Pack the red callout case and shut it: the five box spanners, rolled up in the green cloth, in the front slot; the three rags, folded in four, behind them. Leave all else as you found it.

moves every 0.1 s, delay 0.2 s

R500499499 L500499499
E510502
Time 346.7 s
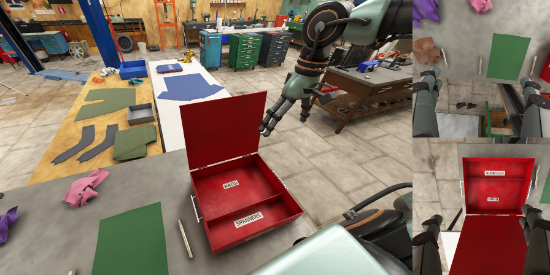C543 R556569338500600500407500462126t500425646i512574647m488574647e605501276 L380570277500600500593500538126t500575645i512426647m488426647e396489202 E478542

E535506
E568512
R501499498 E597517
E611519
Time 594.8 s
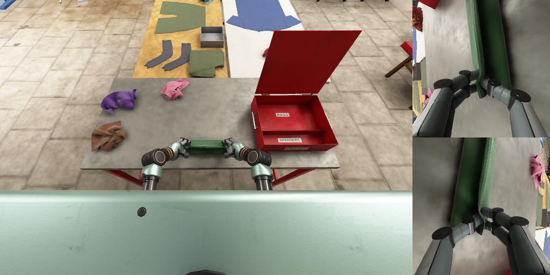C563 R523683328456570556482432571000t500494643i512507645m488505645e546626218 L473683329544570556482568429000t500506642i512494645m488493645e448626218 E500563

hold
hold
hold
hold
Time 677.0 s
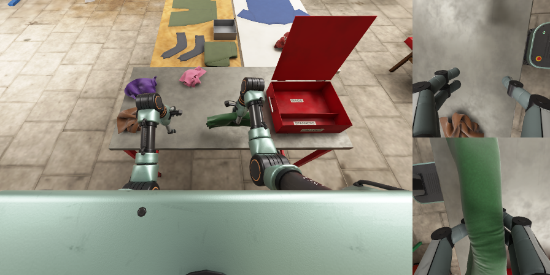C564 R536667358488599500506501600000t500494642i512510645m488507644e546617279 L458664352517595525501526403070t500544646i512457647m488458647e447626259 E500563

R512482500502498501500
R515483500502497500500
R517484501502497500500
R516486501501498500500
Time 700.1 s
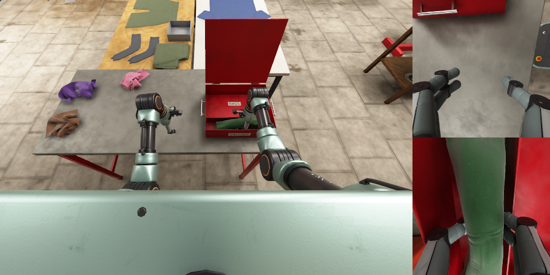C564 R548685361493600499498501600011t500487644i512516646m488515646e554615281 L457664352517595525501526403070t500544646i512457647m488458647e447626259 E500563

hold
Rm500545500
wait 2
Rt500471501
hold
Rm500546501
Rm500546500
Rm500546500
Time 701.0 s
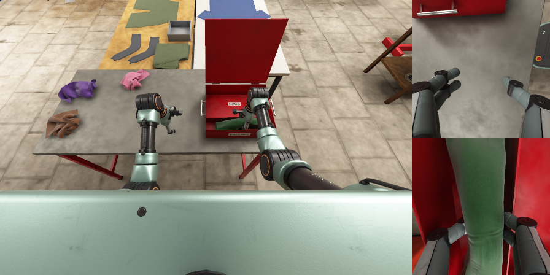C564 R548685361493600499498501600012t500487644i512516646m488515646e554616281 L457664352517595525501526403070t500544646i512457647m488458647e447626259 E500563

hold
hold
hold
Rt500472500
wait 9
Ri500543500
hold
hold
hold
hold
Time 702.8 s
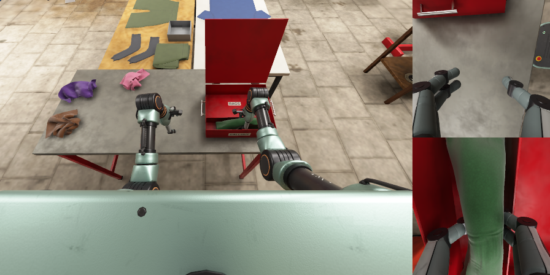C564 R548685360493600499498501600012t500487644i512517647m488515646e554615281 L457664352517595525501526403070t500544646i512457647m488458647e447626259 E500563

R500495498
Rt500469500i500545499m500548499
hold
hold
Ri500544499
Rt500470500
hold
hold
hold
hold
hold
hold
hold
hold
hold
Ri500543499m500547499
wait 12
Rt500471499
hold
hold
Ri500542499
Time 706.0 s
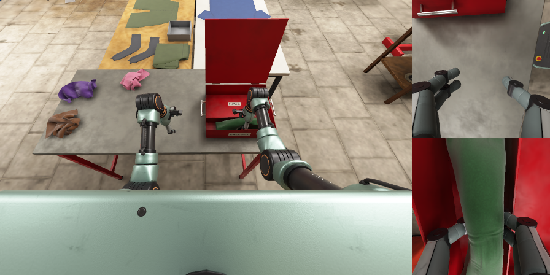C564 R548685360493600499498501600010t500488643i512517647m488515646e554616281 L457664352517595525501526403070t500544646i512457647m488458647e447626259 E500563

Rt500469501
Rt500468501
hold
Rt500468501i500543499
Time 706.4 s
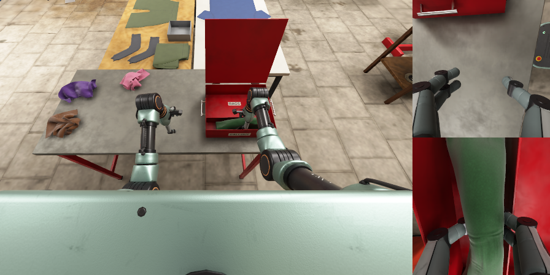C564 R549685360493600499498501600010t500488643i512516646m488515646e554615281 L457664352517595525501526403070t500544646i512457647m488458647e447626259 E500563

hold
Rm500546499
Rt500468500
hold
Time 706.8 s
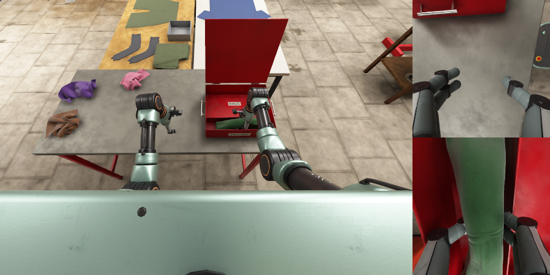C564 R549685360493600499498501600011t500487644i512516646m488515646e554615281 L457664352517595525501526403070t500544646i512457647m488458647e447626259 E500563

hold
hold
Rm500547499
Ri500544499
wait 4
Ri500545499
hold
Rt500470501i500543500m500545500
Rt500465500i500547498m500549498
R500494498
hold
hold
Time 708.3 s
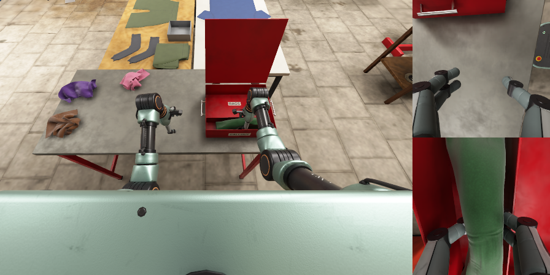C564 R548685360493600499498501600012t500487644i512516646m488515646e554615281 L457664352517595525501526403070t500544646i512457647m488458647e447626259 E500563

Ri500548499m500550499
Rt500466500
hold
Rt500467499
hold
Ri500548498
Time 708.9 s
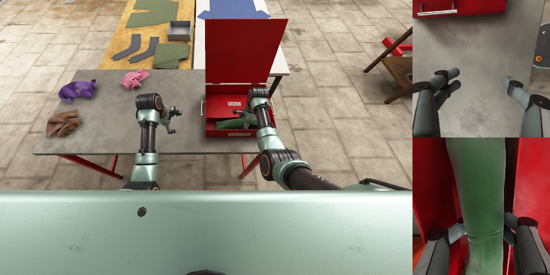C564 R548685360493600499498501600012t500486645i512516646m488515646e554616281 L457664352517595525501526403070t500544646i512457647m488458647e447626259 E500563

hold
hold
Ri500549499m500550499
hold
Rm500551499
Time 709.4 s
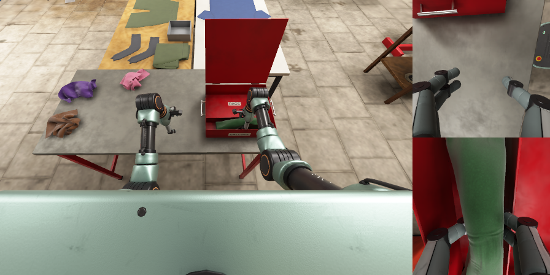C564 R548685360493600499498501600011t500487644i512516646m488515646e554616281 L457664352517595525501526403070t500544646i512457647m488458647e447626258 E500563

Ri500549498
hold
Rm500550498
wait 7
Rt500465500
hold
hold
hold
hold
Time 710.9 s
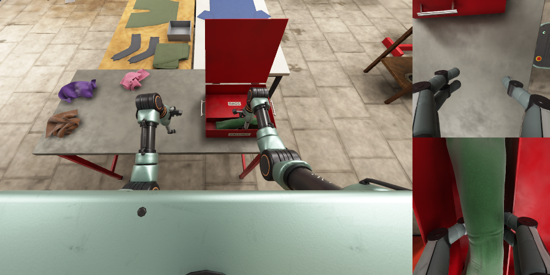C564 R548685360493600499498501600011t500487644i512517646m488515646e554616281 L457664352517595525501526403070t500544646i512457647m488458647e447626259 E500563

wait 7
Rt500466499
hold
hold
hold
Rt500465500
hold
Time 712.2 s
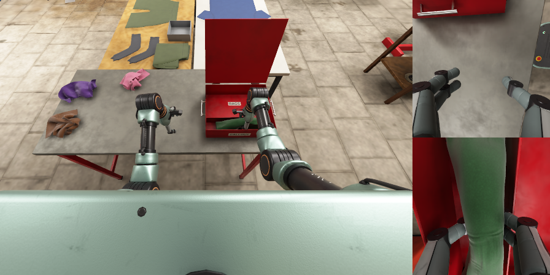C564 R548685360493600499498501600011t500488643i512517646m488515646e554616281 L457664352517595525501526403070t500544646i512457647m488458647e447626259 E500563

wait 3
Rt500465500
hold
Rm500549498
Rt500469501i500544500m500545500
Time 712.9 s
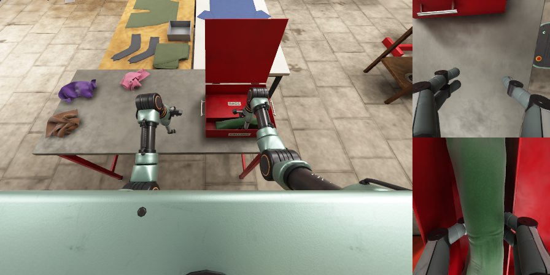C564 R548685360493600499498501600011t500487644i512517646m488515646e554616281 L457664352517595525501526403070t500544646i512457647m488458647e447626259 E500563

Rt500463499i500551497m500552497
hold
hold
hold
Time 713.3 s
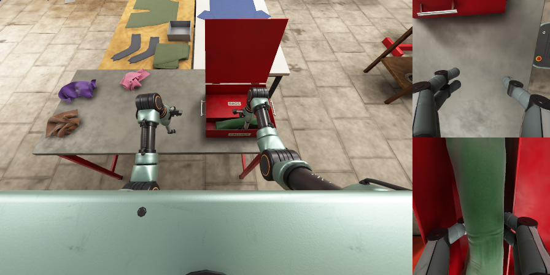C564 R548685360493600499498501600011t500487644i512517646m488515646e554616281 L457664352517595525501526403070t500544646i512457647m488458647e447626259 E500563

hold
hold
hold
hold
hold
Rt500464499
hold
Ri500550497
hold
hold
hold
hold
Rm500553498
hold
Ri500551497
hold
hold
hold
hold
hold
hold
hold
hold
hold
hold
Ri500552497
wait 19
Rt500470500i500547500m500547500
R500494499t500462498i500555496m500556496
hold
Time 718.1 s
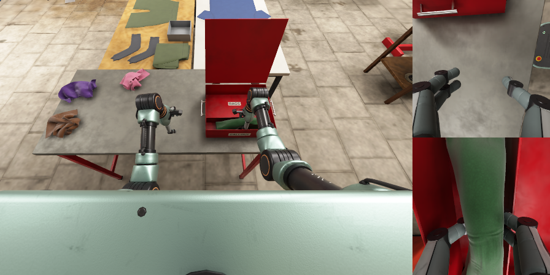C564 R548685360493600499498501600011t500487644i512517646m488515646e554616281 L457664352517595525501526403070t500544646i512457647m488458647e447626259 E500563

R500493499t500461499
hold
Ri500554496
hold
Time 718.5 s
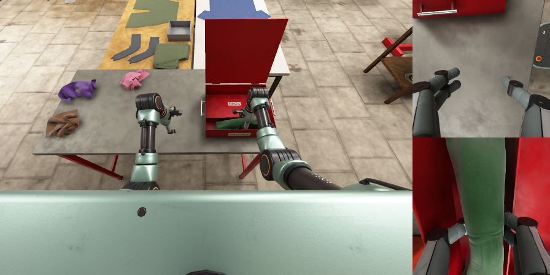C564 R548685360493600499498501600011t500488643i512517647m488515646e554615281 L457664352517595525501526403070t500544646i512457647m488458647e447626259 E500563

hold
Rt500460499m500555496
hold
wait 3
Ri500553496
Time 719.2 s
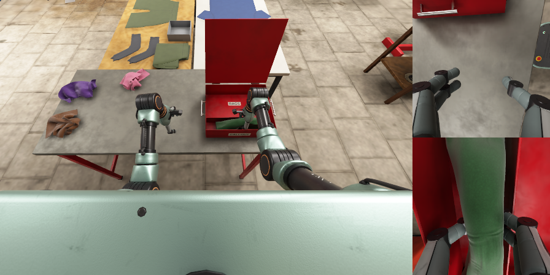C564 R548685360493600499498501600011t500488644i512517646m488515646e554615281 L457664352517595525501526403070t500544646i512457647m488458647e447626259 E500563

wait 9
Rt500460499
hold
hold
Ri500553496
hold
hold
hold
hold
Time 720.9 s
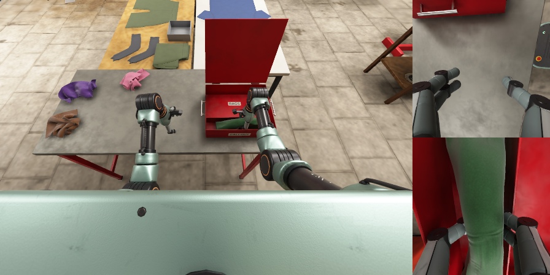C564 R548685360493600499498501600011t500487644i512517646m488515646e554615281 L457664352517595525501526403070t500544646i512457647m488458647e447626259 E500563

hold
Rm500556497
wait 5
Rt500461498
hold
Rm500555496
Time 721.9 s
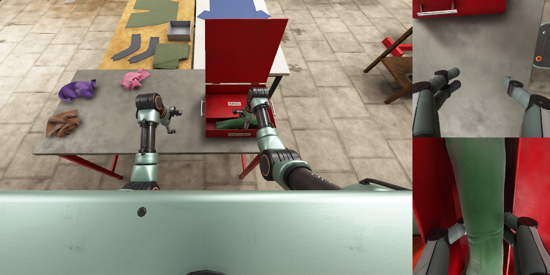C564 R548685360493600499498501600011t500487644i512517646m488515646e554615281 L457664352517595525501526403070t500544646i512457647m488458647e447626259 E500563

Rt500461499
hold
hold
hold
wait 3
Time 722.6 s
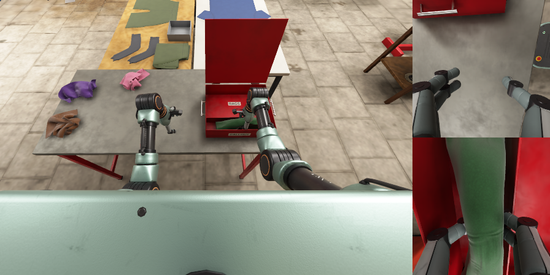C564 R548685360493600499498501600011t500488644i512517646m488515646e554615281 L457664352517595525501526403070t500544646i512457647m488458647e447626259 E500563

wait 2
Rt500469501i500545500m500547500
Rt500461499i500553497m500556497
Rt500458498i500555495m500558495
Rt500459498i500555495
Rm500557495
hold
